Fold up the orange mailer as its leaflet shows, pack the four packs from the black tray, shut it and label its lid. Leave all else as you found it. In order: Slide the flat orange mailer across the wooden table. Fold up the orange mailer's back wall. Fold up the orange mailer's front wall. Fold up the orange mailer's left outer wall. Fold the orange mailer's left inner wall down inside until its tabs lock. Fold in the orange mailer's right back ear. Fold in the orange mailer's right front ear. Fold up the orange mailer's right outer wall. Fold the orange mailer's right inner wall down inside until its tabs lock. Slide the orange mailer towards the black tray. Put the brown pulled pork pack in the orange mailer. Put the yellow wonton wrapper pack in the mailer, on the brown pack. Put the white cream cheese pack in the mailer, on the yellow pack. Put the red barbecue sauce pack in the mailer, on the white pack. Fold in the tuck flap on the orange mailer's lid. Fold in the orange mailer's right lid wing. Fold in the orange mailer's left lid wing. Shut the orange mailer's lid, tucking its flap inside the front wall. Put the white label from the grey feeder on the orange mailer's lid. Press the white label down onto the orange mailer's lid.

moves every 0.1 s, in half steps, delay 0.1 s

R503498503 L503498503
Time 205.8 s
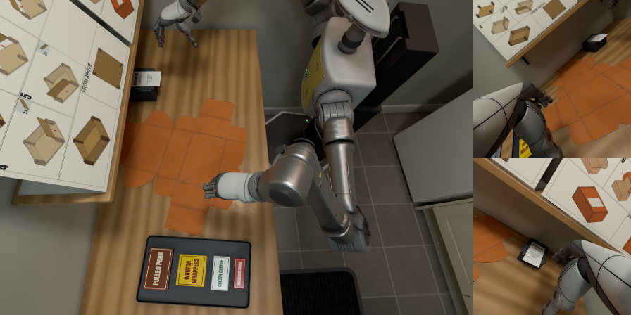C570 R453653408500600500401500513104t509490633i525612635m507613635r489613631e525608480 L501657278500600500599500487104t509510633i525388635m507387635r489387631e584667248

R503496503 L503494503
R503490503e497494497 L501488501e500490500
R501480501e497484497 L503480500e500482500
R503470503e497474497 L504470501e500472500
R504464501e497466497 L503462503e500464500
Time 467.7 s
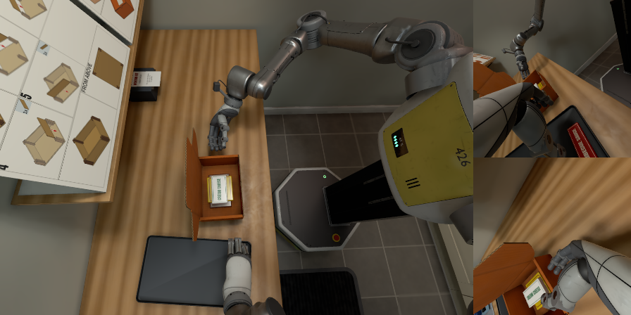C570 R489682322497523403448583521047t513519634i525582636m506582636r489583632e575649422 L507687222491600503493502400099t510504634i525390635m506387634r489385630e574608147

Lm500499500
L501498499
L501498501
hold
hold
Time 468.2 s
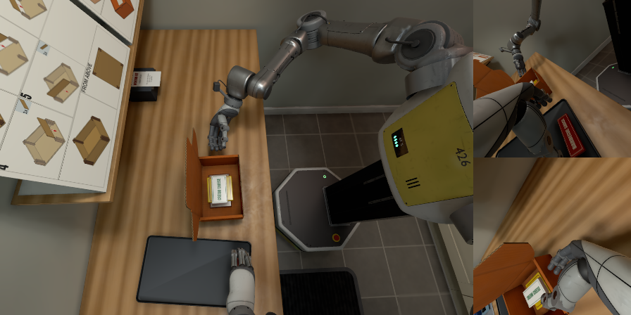C570 R489682322497523403448583521047t513519634i525582636m506582636r489583632e575649422 L508689219492600502493502400104t508512632i525386634m506386634r489385630e575608147

L501532499
L500564500500498500500
L501570501
L503552500
L504536501e491518508
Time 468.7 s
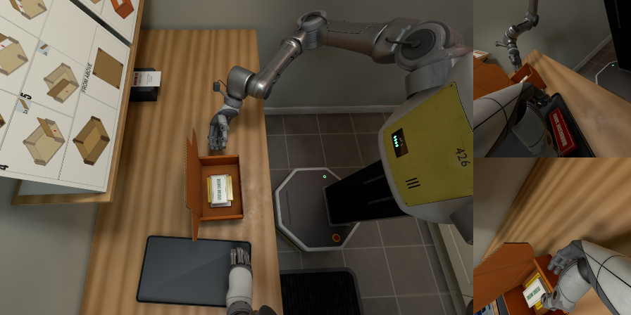C570 R489682322497523403448583521047t513519634i525582636m506582636r489583632e575649422 L507701218492600502494502400104t508512632i525386634m506386634r489385630e573616149

L503522500
L501510501
hold
hold
L503498500t500498501i500501501m500501501r500502501
Lt501495502i500504502m500505501r500505501
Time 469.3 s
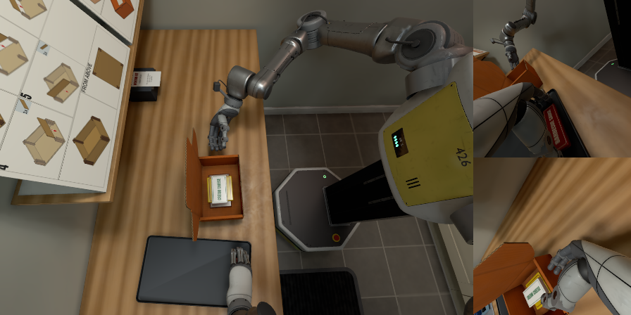C570 R489682322497523403448583521047t513519634i525582636m506582636r489583632e575649422 L508705218492600502494502400104t508512632i525385634m506386634r489385631e573617149

Lt501491502i500508502m500508501r500508501
Lt502490501i500510501m500511501r500510500
Lt502490500i500510500m500511500r500510500
Lt502490500i500510500m500511500r500510500
Lt500496500i500502500m500501500r500504500
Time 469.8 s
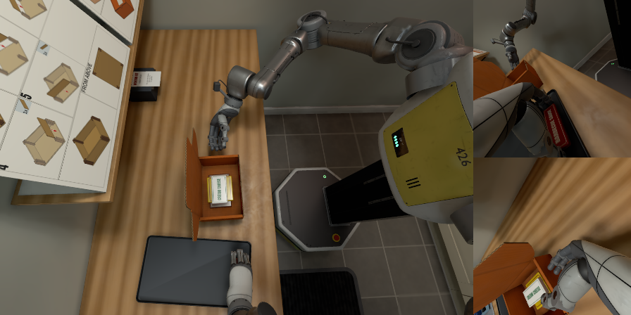C570 R489682322497523403448583521047t513519634i525582636m506582636r489583632e575649422 L508704218492600502494502400087t510501633i525397635m506398635r489401631e573617149

Lt500487501i500506501m500502500
Lt501476501i499511501m500506500
Lt501473501i499514502m500508500
Lt501472500i499517501m500511500
Lt501473499r500502500
Lt501473499
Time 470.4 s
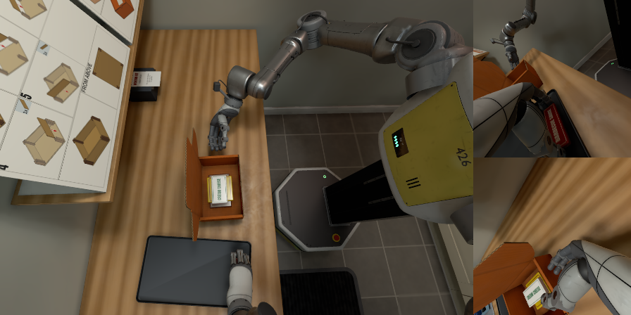C570 R489682322497523403448583521047t513519634i525582636m506582636r489583632e575649422 L508704218492600502494502400085t511499634i525398636m507398635r489403631e573616149

L501498501t501473499
L503492500t501473499
L503476500t500473499
L501462501t500473499
L501470501t500473499
L503488500t500473499
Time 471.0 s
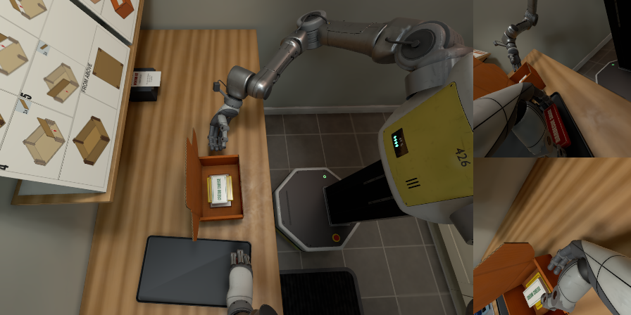C570 R489682322497523403448583521047t513519634i525582636m506582636r489583632e575649422 L507699218491600502494502400084t511499634i525398636m507398635r489403631e574614148

Lt500473499
Lt500473499
L500490506t500473499
L495454530t500473499
L488416559500498500500t500473499
L481410585500494500500t500473499e456466523
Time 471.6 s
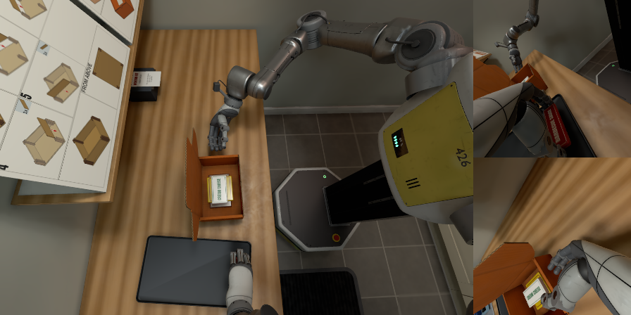C570 R489682322497523403448583521047t513519634i525582636m506582636r489583632e575649422 L506693222492600502494502400084t511499634i525398636m507398635r489403631e572610149

L477424600500492500500t500473499
L474442611500492500500t500473499
L472456618501490501500t500473499
L472476621501490501500t500473499
L472492624501492501500t500473499
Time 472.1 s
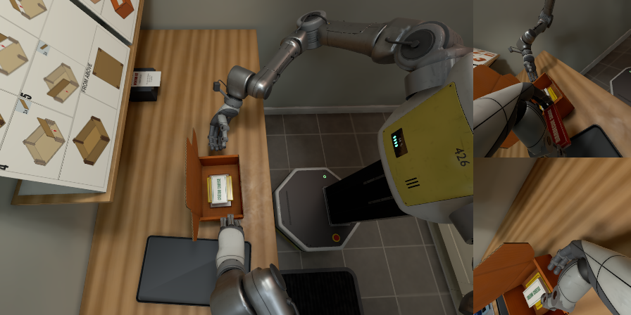C570 R489682322497523403448583521047t513519634i525582636m506582636r489583632e575649422 L499677250492600501502501400084t511499634i525398636m507398635r489403631e555609161

L472506627501494501500t500473499e425528586
L472516624501496501500t500473499e430532592
L475526607t500473499e446534582
L481538587503498503500t500473499
L489554558t500473499
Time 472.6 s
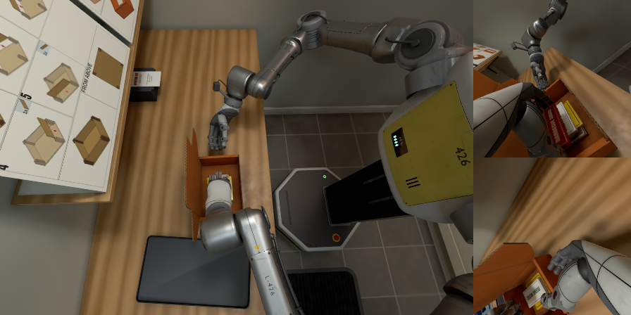C570 R489682322497523403448583521047t513519634i525582636m506582636r489583632e575649422 L492681281492600501506501400084t511499634i525398636m507398635r489403631e539616183

L497566531t500473499
L498554510t500473499
L500534500t500480500i500512501m500508500
L503516497t500493500i500504500m500503500
Lt500501500i500499500m500499500
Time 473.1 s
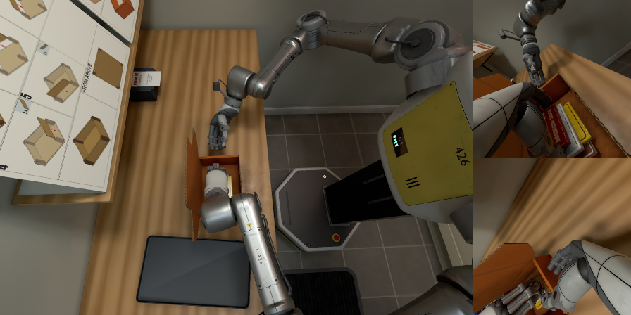C570 R489682322497523403448583521047t513519634i525582636m506582636r489583632e575649422 L490693287491600502506502400085t510499634i525398636m507398635r489403631e538624188

Lr500499500
Li500499500m500499500r500498500
Lt500500501i500499500m500499500
Lt500502500i500497500m500497500r500496500
Lt499507500i500494500m500494500r500491500
Lt498511498i499494500m500492500r500487500
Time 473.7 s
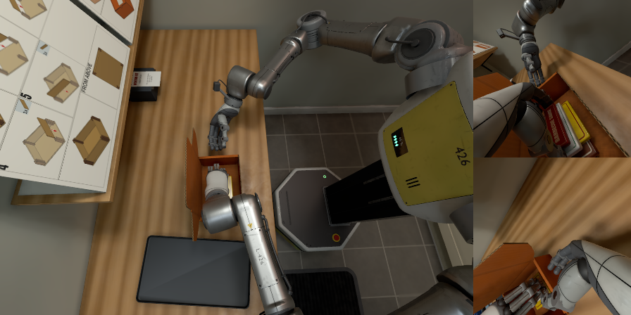C570 R489682322497523403448583521047t513519634i525582636m506582636r489583632e575649422 L490693287491600502506502400095t510504634i525392635m507393635r489397631e538625188

Lt499511497i500495499r500489500
Lt500504499
Lt500499501
hold
hold
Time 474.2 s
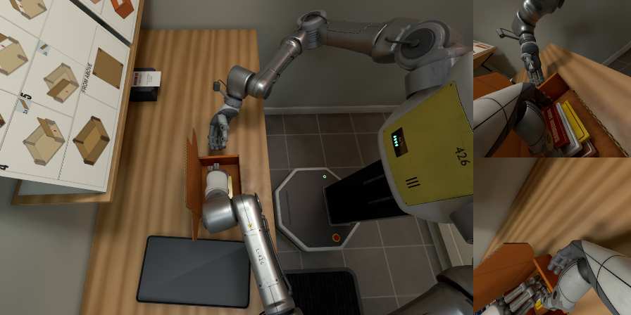C570 R489682322497523403448583521047t513519634i525582636m506582636r489583632e575649422 L490693287491600502506502400104t509511633i525392636m507387635r489387632e538625187

hold
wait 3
R501478499498504474500t500499500i500501500m500502500r500501500 L503476497
R501460499495508449500m500501500 L503454494t500498500i500497499m499502500r500502500
R501448499494510436500t500498500i500502500m500502500r500502500 L506434480t500497501m499501500
R501450499494510436500t500499500i500501500m500501500r500501500 L509428466500498500500t500495502i500499500m500503500r500505500
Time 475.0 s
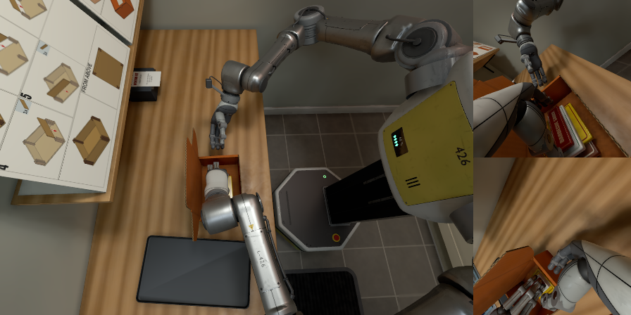C570 R489676322498520402476595520049t513518634i525583636m506583636r489584632e568642421 L490685285491600502506502400102t509509633i525392636m506388635r489388632e538620185

R500450497494510436500t500498500i500502500m500502500r500502500 L514446459501492496500t501496500r500502500
R500450497494508436500i500501500m500501500r500501500 L515470458504484493500t501496500i500500499m500505500r500504500e521480461
R499450499494508436500t500498500i500502500m500502500r500502500 L512484458510472490500t500497499m500505500r500504500
R499452499494508439500i500501500m500501500r500501500 L511486456513458488500t501496500i500503499m500505500r500504500
R499456499495506446500t500498500i500502500m500502500r500502500 L512488458514448483500i500504500m500505500r500504500
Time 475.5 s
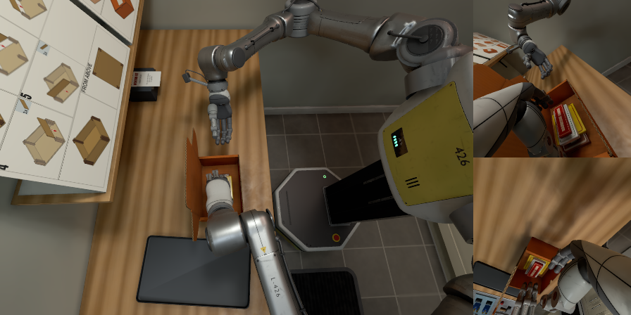C570 R489664322498515401533594514054t513516634i525585636m506586636r489586632e557633417 L493677275497600506527507404092t510502634i525393635m507395635r489395631e546616173

R499462499495506455500t500499500i500501500m500501500r500501500 L512490461516444482500t501496500i500505500m500505500r500504500
R499468499498504463500t500498500i500502500m500502500r500502500 L512494466519442482500i500505500m500504500r500504500
R499474499498504469500m500501500r500501500 L512494469519440482500t500497500i500501500m500501500r500505500
R499476499498504474500t500498500i500502500m500501500r500501500 L510496471519440482500t500495500i500502500m500502500
R499478501496504479500m500501500r500501500 L509496472519440482500t500497500i500503500m500503500r500501500
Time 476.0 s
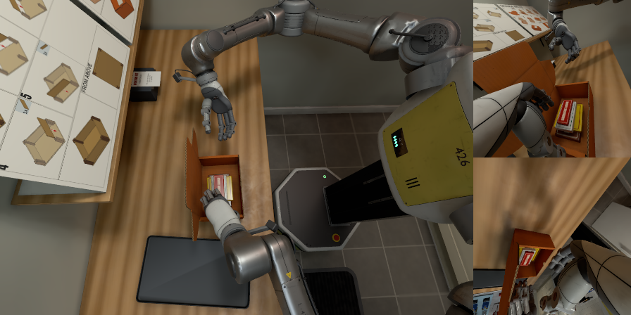C570 R488656322498513401562578509058t513514634i525588636m506588636r489588631e551629413 L496675267506597523573512433081t511496634i525399635m506400635r489402631e559627162

R499478501496502482500 L509498475519442482500t500498500i500505500m500504500r500502500
R497480500498502483500t500499500i500501500m500502500r500502500 L510498476517442481500t500498500i500501500m500501500r500504500
R496482499499502487500t500498500 L512498478517440481500t500494500i500501500m500501500
R496482499499502490500i500501500 L512498478517440483500t500498500i500503500m500503500r500501500
R496484499500500492500i500501500r500501500 L510500479517442483500t501497500i500505500m500505500r500503500
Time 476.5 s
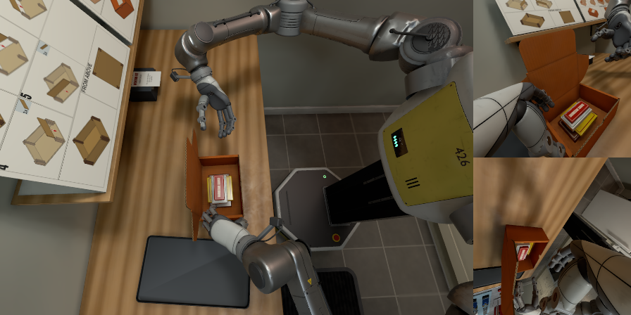C570 R486651322497512401573569506062t512512634i525589636m506590636r489590631e548627411 L498674261504591542598504483071t512491634i525404635m506404635r489405631e570641160

R486484500500500494500 L512500480516444482500t501496500i500505500m500505500r500505500
R455486496 L509500483513452485500i500505500m500505500e514532512
R425488491 L506504489509464489500t501496500i500505500m500505500r500504500
R431492475 L499520499504478493500t500498500i500501500m500501500
R455496462499500501500r500499500 L493538510503490497500t500495500i500502500m500501500
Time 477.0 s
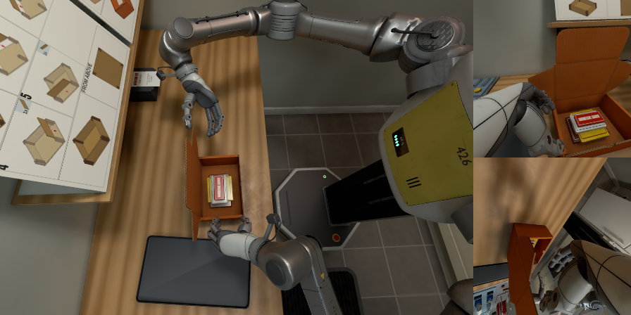C570 R474649320498511401575566506062t512512634i525590636m506590636r489591631e538624399 L499675258496585552598492520059t513486634i525411635m506411635r489411631e574650163

R480496447499500504500t500501500i500499500m500499500 L494546511t500500501i500501500
R493496440498500507500 L497546508500500500500t500497500i500503500m500502500
R503496439498500513500t500504500i500498500m500498500r500499500 L500540503t500501500i500501500
R507496449500500514500t500501500i500499500m500499500 L503530500
R505498470501502510500 L503524497t500502500
